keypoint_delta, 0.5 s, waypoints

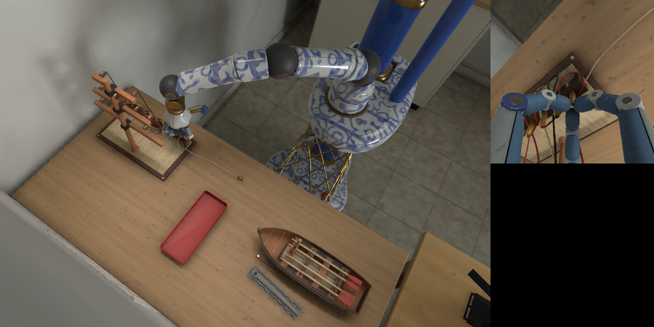R -172 1063 679, 0 100 0, -24 0 -97, 6, tips 0 -11 131, 9 5 131, -10 6 132. Base. Camera 1152, 5 88 47, 100 -6 0

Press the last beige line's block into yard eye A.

R511458517502501506499501492t500497502i504501501m497502501 B500500500
